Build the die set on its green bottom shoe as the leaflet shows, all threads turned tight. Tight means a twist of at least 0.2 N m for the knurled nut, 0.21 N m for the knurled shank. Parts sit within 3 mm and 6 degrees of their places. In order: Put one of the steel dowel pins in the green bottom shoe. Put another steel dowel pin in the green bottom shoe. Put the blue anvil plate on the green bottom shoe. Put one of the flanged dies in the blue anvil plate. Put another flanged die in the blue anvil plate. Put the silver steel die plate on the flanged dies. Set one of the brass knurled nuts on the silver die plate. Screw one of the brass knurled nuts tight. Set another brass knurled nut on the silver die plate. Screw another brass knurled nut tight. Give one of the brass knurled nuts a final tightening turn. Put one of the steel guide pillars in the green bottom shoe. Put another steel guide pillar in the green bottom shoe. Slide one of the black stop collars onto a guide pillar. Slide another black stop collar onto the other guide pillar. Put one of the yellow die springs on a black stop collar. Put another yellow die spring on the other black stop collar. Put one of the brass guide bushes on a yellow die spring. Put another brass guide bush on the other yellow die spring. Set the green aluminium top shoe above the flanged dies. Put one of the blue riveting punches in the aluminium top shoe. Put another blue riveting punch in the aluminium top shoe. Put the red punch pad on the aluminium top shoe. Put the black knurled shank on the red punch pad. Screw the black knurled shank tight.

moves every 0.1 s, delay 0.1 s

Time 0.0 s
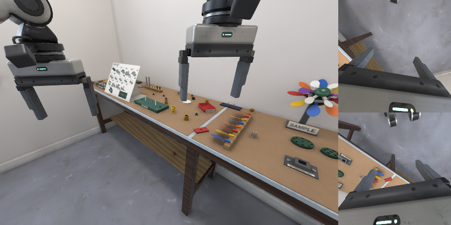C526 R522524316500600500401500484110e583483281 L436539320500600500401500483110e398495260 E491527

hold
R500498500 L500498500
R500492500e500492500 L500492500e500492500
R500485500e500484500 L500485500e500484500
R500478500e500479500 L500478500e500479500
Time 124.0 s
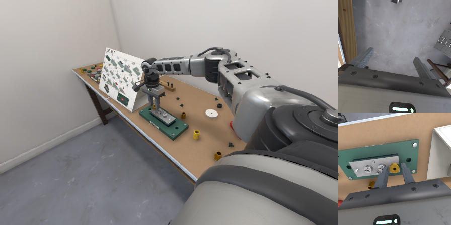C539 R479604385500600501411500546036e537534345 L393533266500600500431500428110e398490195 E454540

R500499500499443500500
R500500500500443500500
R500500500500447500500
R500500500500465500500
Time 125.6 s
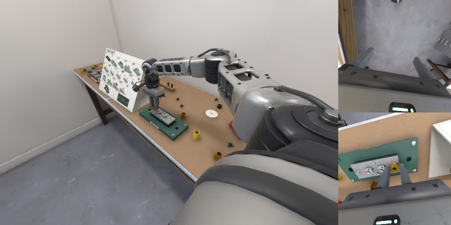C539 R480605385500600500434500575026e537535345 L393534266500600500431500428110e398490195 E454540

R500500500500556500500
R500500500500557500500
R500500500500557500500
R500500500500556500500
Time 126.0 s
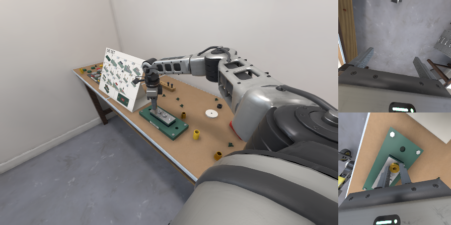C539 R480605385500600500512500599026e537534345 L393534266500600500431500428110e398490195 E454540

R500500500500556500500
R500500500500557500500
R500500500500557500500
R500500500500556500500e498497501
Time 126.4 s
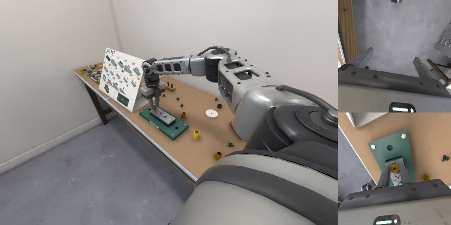C539 R480605385500600500582500558026e537534345 L394534266500600500431500428110e398490195 E454540

R500500500500556500500
R500500500500556500500
R500500500500557500500
R500500500500557500500
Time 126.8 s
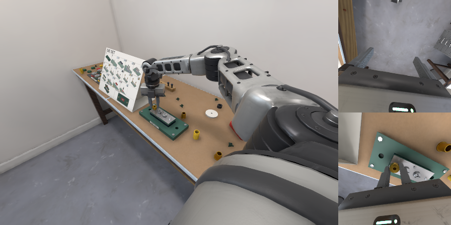C539 R480605385500600500598500479026e537533345 L394534266500600500431500428110e398490195 E454540

R500500500500556500500
R500500500500556500500e498496501
R500500500500556500500
R500500500500556500500
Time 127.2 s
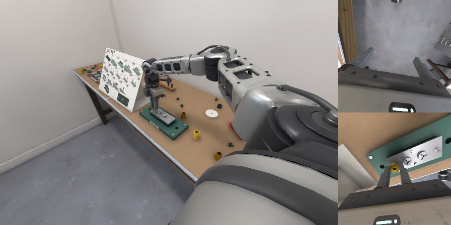C539 R479605385500600500549500413026e537533345 L394534266500600500430500428110e398490195 E454540

R500500500500553500500
R500500500500534500500
hold
R500500500500502500500
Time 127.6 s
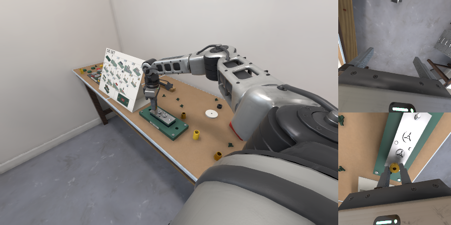C539 R479605385500600500482500402026e537533345 L393534266500600500431500428110e398490195 E454540

hold
hold
R500500500500498500510
R500500500500493500500
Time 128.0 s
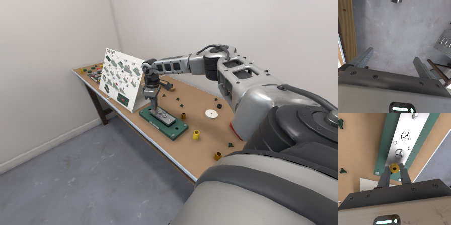C539 R479605385500600500480500402027e537533345 L393534266500600500431500428110e398490195 E454540

R500500500500474500500
R500500500500455500500
R501500500500446500500
R500500500500444500500
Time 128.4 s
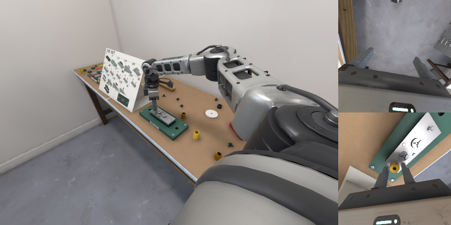C539 R479605385500600500526500404036e537533345 L393534266500600500431500428110e398490195 E454540

R500500500500444500500e499499501
R500500500500444500500
R500500500500443500500
R500500500500443500500
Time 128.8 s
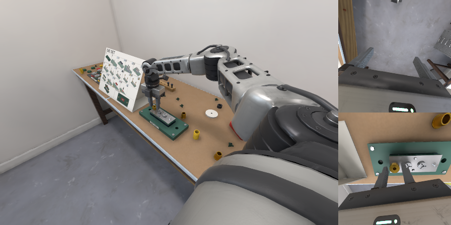C539 R480605385500600500594500465036e537533345 L393534266500600500431500428110e398490195 E454540

R500500501500444500500
R500500500500444500500
R500500500500444500500
R500500500500444500500
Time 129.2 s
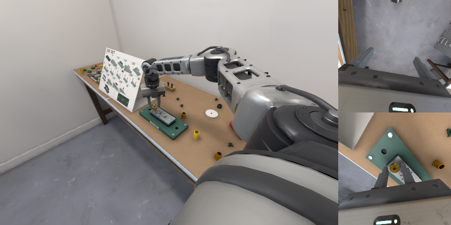C539 R479605385500600500593500536036e537534345 L394534266500600500431500428110e398490195 E454540

R500500500500444500500e499498501
R500500500500443500500
R500500500500443500500
R500500500500444500500
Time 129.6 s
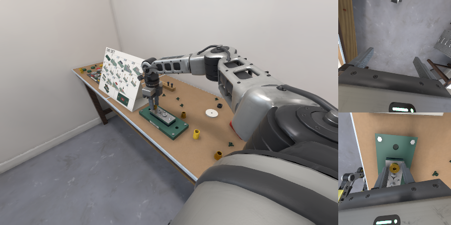C539 R480604386500600500535500593036e537533345 L393533266500600500431500428110e398490195 E454540

R500500500500444500500
R500500500499444500500
R500500500499444500500
R500500500500443500500
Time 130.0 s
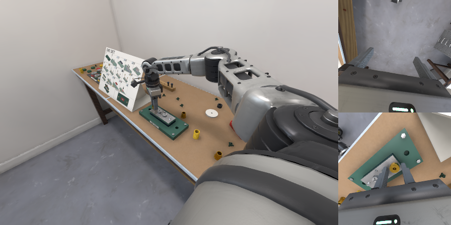C539 R480604385500600500455500589036e537534345 L394533266500600500431500428110e398490195 E454540

R500500500500443500500e500499500
R500500500500444500500
R499500500500444500500
R500500500500444500500
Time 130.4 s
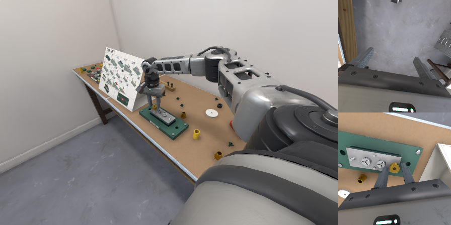C539 R480604385500600500403500526036e537534345 L393533266500600500431500428110e398490195 E454540

R500500500500444500500
R500500500500447500500
R500500500500465500500
R500500500500485500464
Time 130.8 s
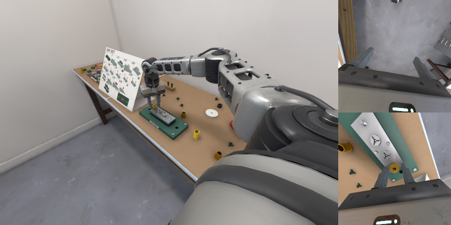C539 R479604385500600500413500451036e538535345 L393533266500600500431500428110e398490195 E454540

R500500500500499500500e499495500
R500500500500509500500e499496500
R500500500500528500500
R500500500500546500500
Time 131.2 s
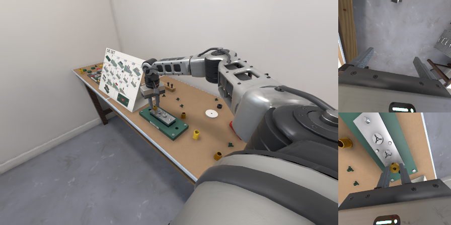C539 R479605386500600500411500454026e537535345 L394534266500600500431500428110e398490195 E454540

R500500500500555500500
R500500500500556500500
R500500500500556500500
R500500500500557500500
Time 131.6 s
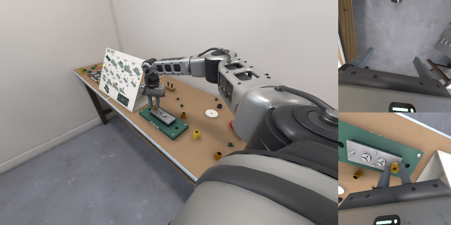C539 R480605385500600500405500532026e537535345 L393534266500600500431500428110e398490195 E454540

R500500500500557500500e500498500
R500500500500556500500
R500501500500556500500
R500501500500557500500
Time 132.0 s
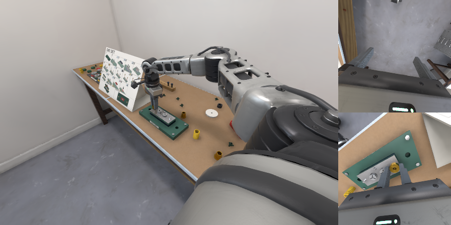C539 R480604385500600500460500592026e537534345 L393533266500600500431500428110e398490195 E454540

R500501500500557500500e499495500
R500501500500556500500
R500501500500556500500
R500501500500556500500
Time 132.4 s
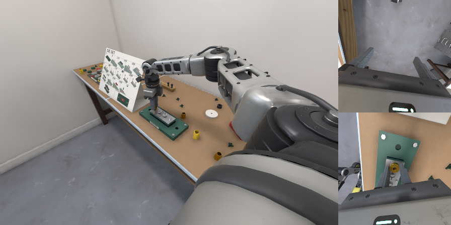C539 R480605385500600500551500586026e537534345 L394534266500600500431500428110e398490195 E454540

R500501500500556500500
R500501500500557500500
R500501500500557500500
R500501500500556500500
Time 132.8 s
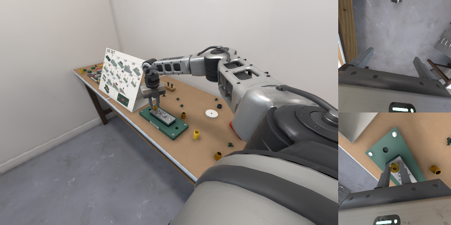C539 R480605385500600500595500530026e537534345 L393534266500600500431500428110e398490195 E454540

R500501500500556500500
R500501500500557500500
R500501500500557500500e498497501
R500501500500556500500
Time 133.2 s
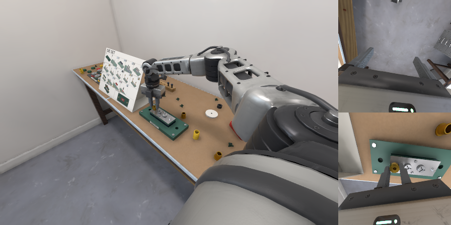C539 R479605385500600500586500449026e537534345 L393534266500600500431500428110e398490195 E454540

R500501500500556500500
R500501500500556500500
R500501500500556500500
R500501500500553500500
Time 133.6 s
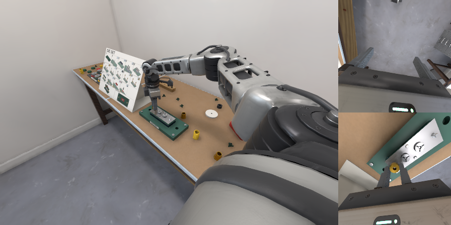C539 R479605385500600500520500402026e537533345 L394534266500600500431500428110e398490195 E454540

R500501500500534500500
hold
hold
hold
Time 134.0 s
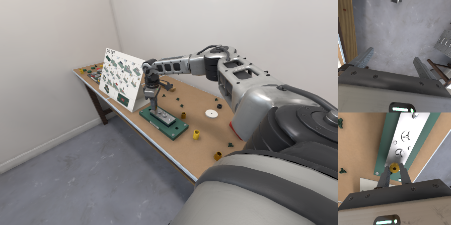C539 R479605386500600500480500402026e537533345 L393534266500600500431500428110e398490195 E454540

R500501500500498500510
R500501500500493500500e499497501
R500501500500474500500
R500499501500455500500
R500499500500445500500
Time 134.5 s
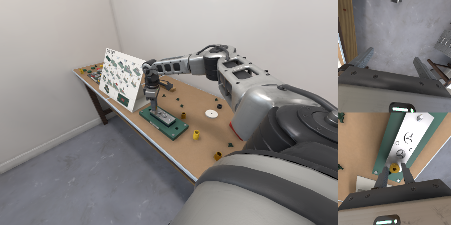C539 R479606385500600500497500400036e536533345 L394534266500600500431500428110e398490195 E454540

R500500500500444500500
R500500500500444500500
R500500500500444500500
R500500500500443500500
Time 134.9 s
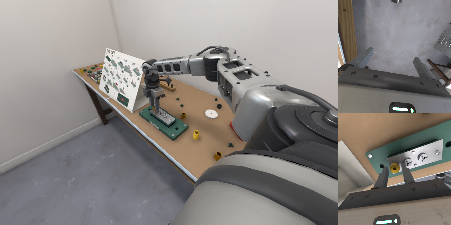C539 R479606385500600500571500429036e537534345 L393534266500600500431500428110e398490195 E454540

R500500500500443500500
R500500500500444500500
R500500500500444500500e500497500
R500500500500444500500
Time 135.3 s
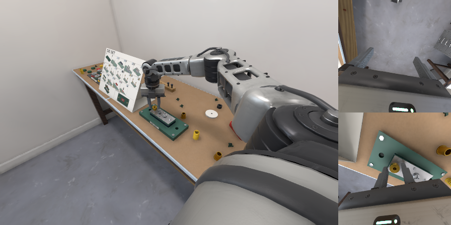C539 R479606385500600500599500516036e537534345 L393534266500600500431500428110e398490195 E454540

R500499500500444500500
R500500500500443500500
R500500500500443500500
R500500500500444500500
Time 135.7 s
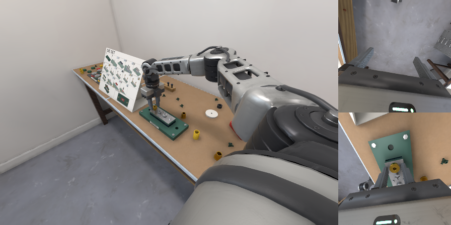C539 R479605385500600500563500578036e537534345 L393534266500600500431500428110e398490195 E454540

R500500500500444500500
R500500500500444500500
R500500500499444500500
R500501500499444500500
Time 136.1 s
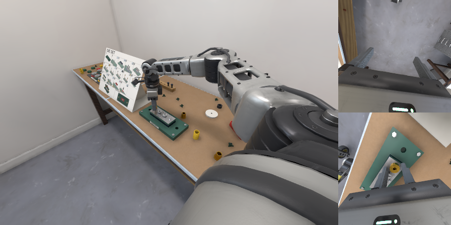C539 R479605385500600500474500597036e537535345 L394534266500600500431500428110e398490195 E454540

R500500500500443500500e500497500
R500500500500443500500
R500499500500444500500
R500501500500444500500
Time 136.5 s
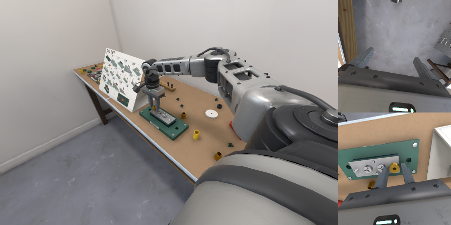C539 R479605386500600500416500554036e537535345 L394534266500600500431500428110e398490195 E454540

R500500500500444500500
R500500500500444500500
R500500500500447500500
R500500500500465500500
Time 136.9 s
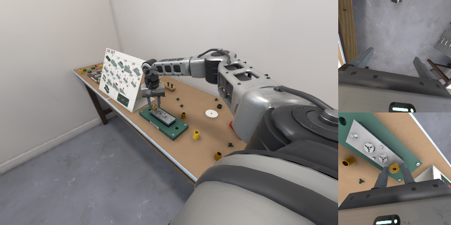C539 R480606385500600500406500465036e537536345 L393534266500600500431500428110e398490195 E454540

R500500500500485500464
R500500500500499500500
R500500500500509500500
R500500500500528500500
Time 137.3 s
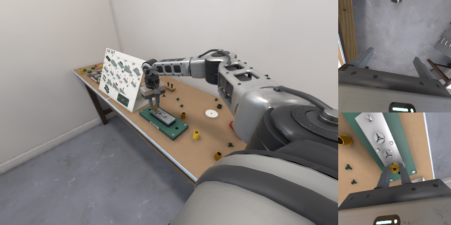C539 R480606385500600500416500446026e538536345 L393534266500600500431500428110e398490195 E454540

R500500500500546500500
R500500500500555500500e500498500
R500500500500557500500
R500500500500556500500
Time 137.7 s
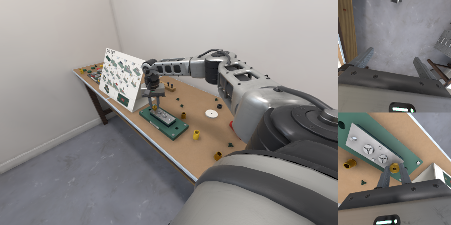C539 R480605385500600500401500512026e537535345 L393533266500600500431500428110e398490195 E454540

R500500500500556500500
R500500500500557500500e499497500
R500500500500557500500
R500500500500556500500
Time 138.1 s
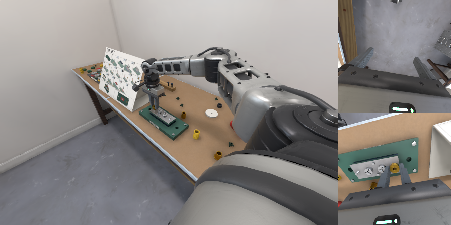C539 R480605385500600500434500575026e537535345 L394533266500600500430500428110e398490195 E454540

R500500500500556500500
R500500500500556500500
R500500500500556500500
R500500500500557500500e500496500
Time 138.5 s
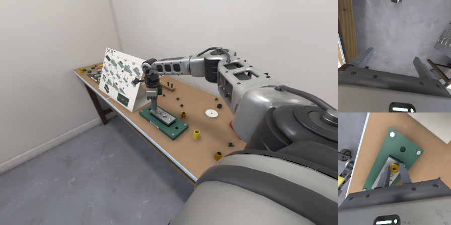C539 R479605385500600500511500599026e537535345 L394534266500600500431500428110e398490195 E454540

R500500500500557500500
R500500500500556500500
R500500500500556500500
R500500500500557500500
